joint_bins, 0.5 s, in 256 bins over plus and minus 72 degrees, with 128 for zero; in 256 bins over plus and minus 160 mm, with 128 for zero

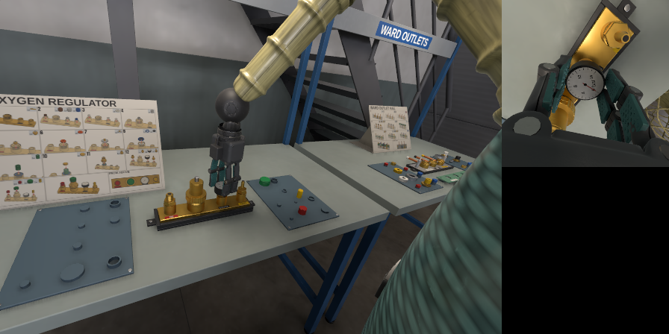R joints 135 11 25 114 -46 -34 135, 656 -77 977, 0 2 -100, -99 -13 0, 47. Torso joints 700. Camera 181 255 1334, 66 -60 -45, -61 -78 14

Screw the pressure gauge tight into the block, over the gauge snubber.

134 112 114 128 165 140 174 83 128
